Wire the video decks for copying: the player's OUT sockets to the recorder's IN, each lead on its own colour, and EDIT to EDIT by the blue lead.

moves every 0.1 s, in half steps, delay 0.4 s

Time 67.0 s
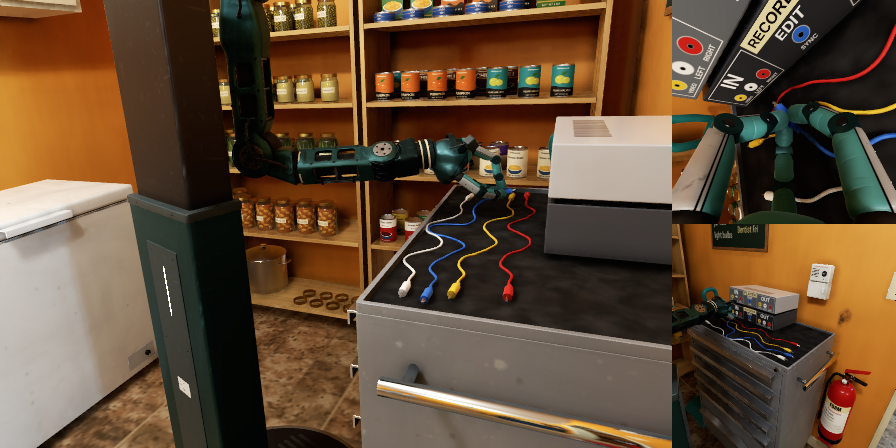C518 R579564491583556491444583500003t500496648i511507652m490506652e457542505

R527500477506512513500
R514500488503506507500
hold
R498500500
hold
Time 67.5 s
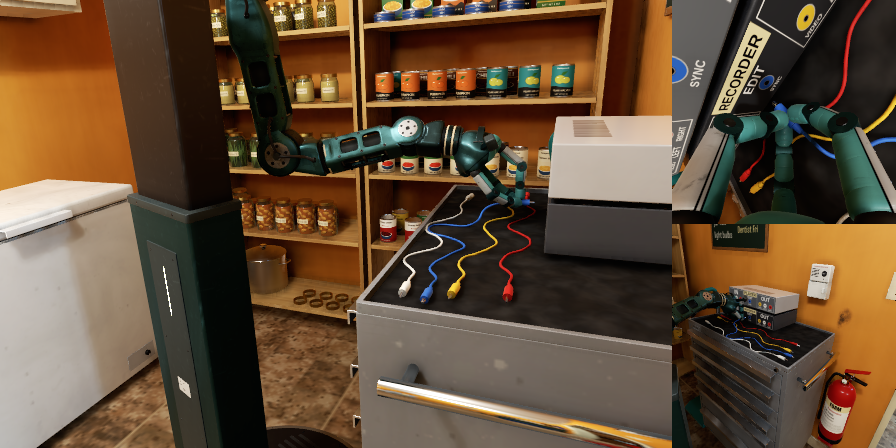C518 R585565479564573477431568525003t500496648i511507652m490506652e470541503

hold
R505500495
R510500492
R510500492
R507500495
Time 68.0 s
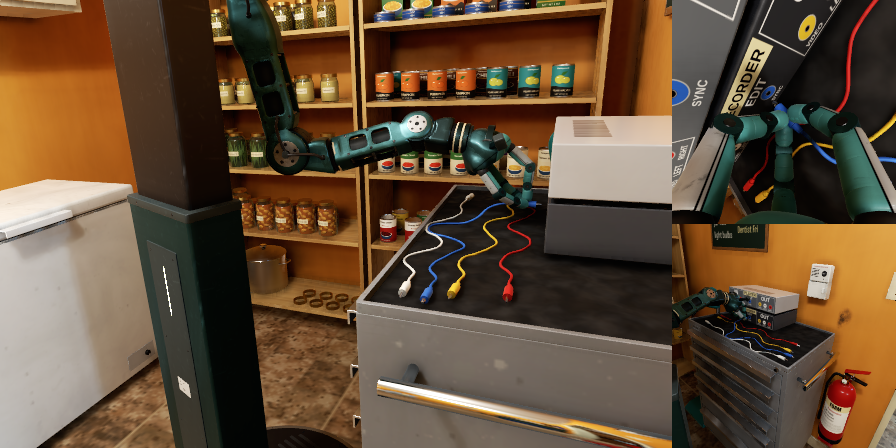C518 R587565478562575476430566527003t500496648i511507652m490506652e474541503

R507498497
R507498497
R507500497
R507502497
hold
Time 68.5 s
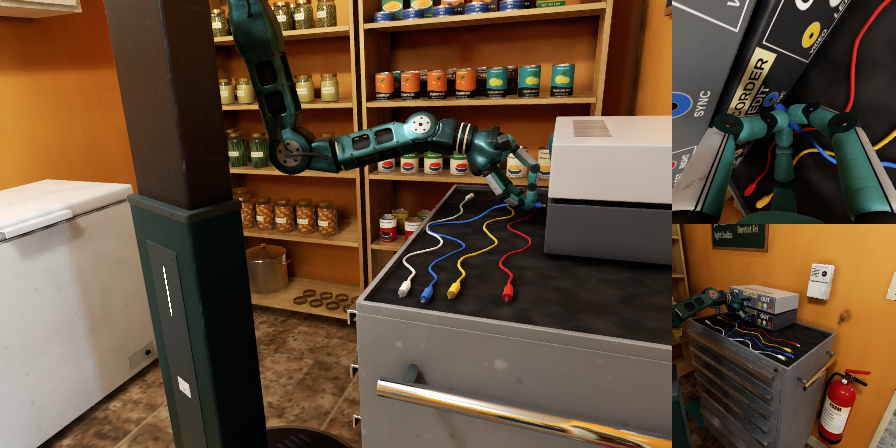C518 R589566476561575476430566527003t500496648i511507652m490506652e475540503

hold
hold
R504500499t500509495i477486484m523487484
R506498499t500517488i467481472m533481472
R509498498t500517488i466481471m533481471
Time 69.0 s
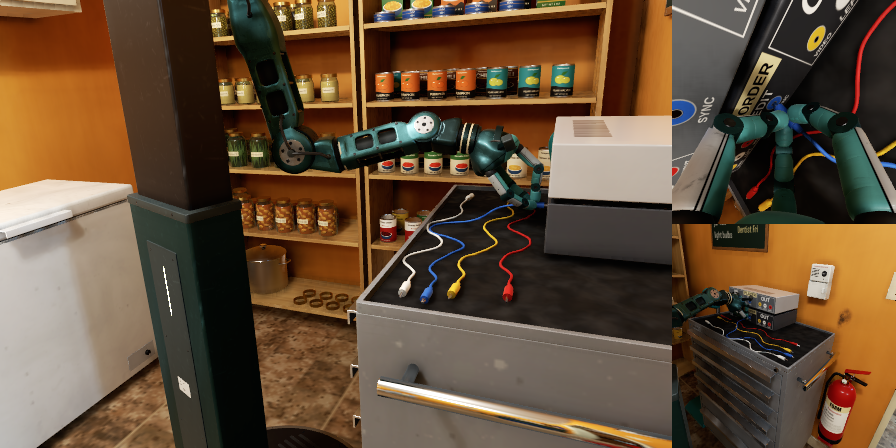C518 R590566476561575476430566527003t500496648i511507652m490506652e477540502

R511498496t500514490i468482473m531482473
R513498494t500511492i470482475m530483475
R515498495t500510492i471483476m529483476
R513496494498498498500t500510493i472484477m528484477
R502502498500500500500t500509493
hold
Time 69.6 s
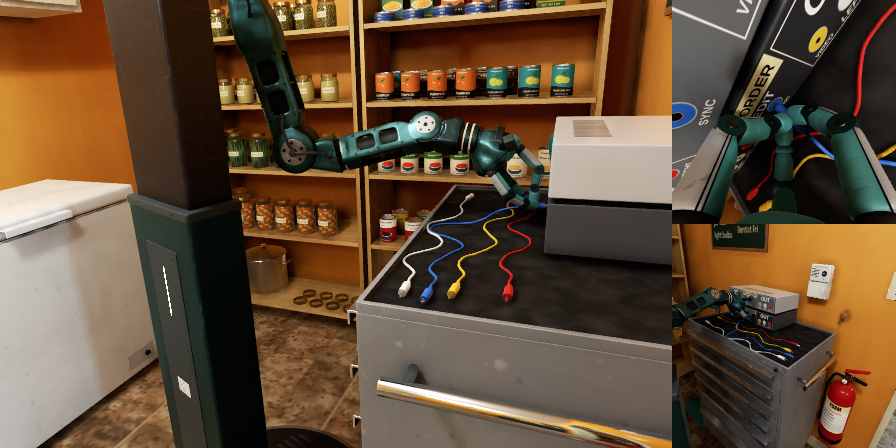C518 R590566476561576476430565527000t500500646i510506651m491505651e478540502

hold
hold
hold
hold
Rt500506496i476486482m524486482
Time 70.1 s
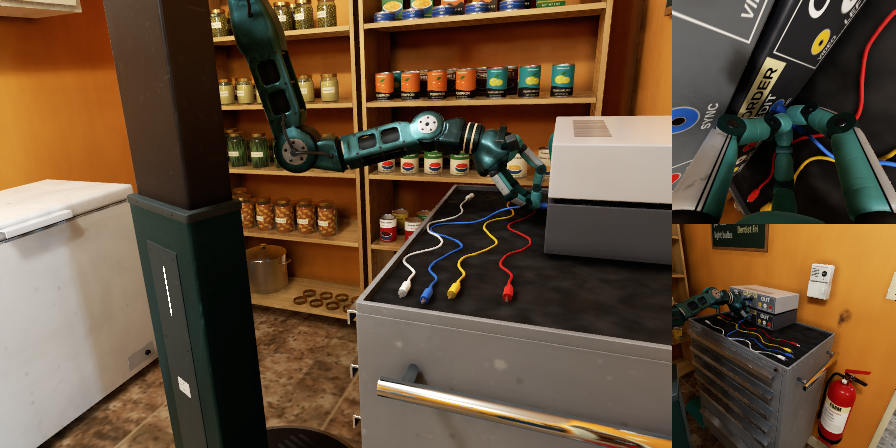C518 R591566475561576476429565527000t500500646i510506651m491505651e478540502

Rt500495502i489493493m511493493
R502502498t500485506i502501500m498501500
Rt500484506i505503501m494503501
Ri506504501m494504501
Ri506503502m494503502
R498502502497502493500i503502501
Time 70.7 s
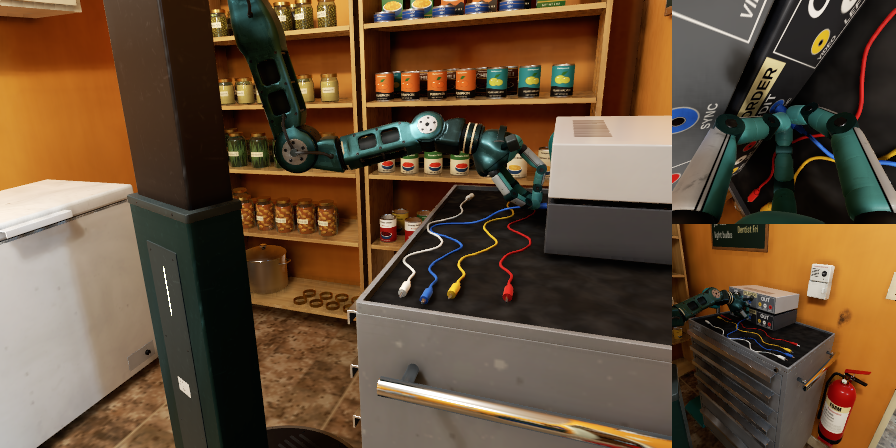C518 R591566475561576476430565527000t500497647i510506651m490506651e478540502

R493504503495502485500t500496502i500500501m500500501
R489504504494502480500m501499500
R489504506492502480500t500499501i499499500
R489506506492502480500
R489506506492502480500
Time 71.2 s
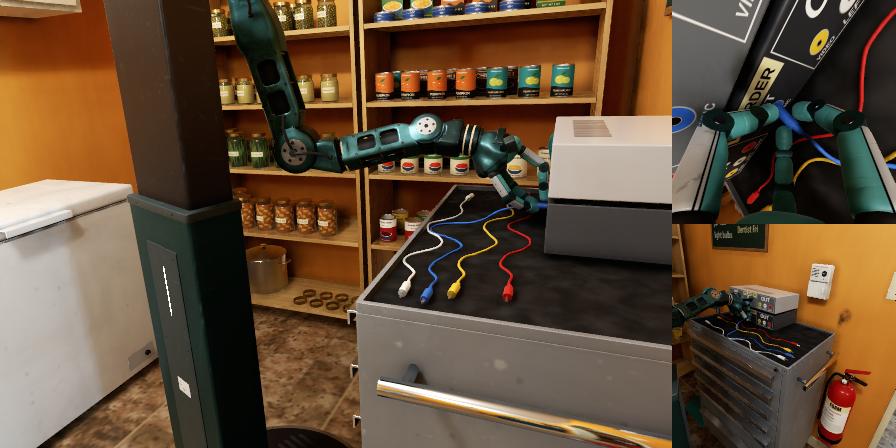C518 R591566475563573475432568527019t500484652i516509652m484509653e478540502

R489506506492502480500
R491504504492504480500
R493502505493502482500
hold
hold
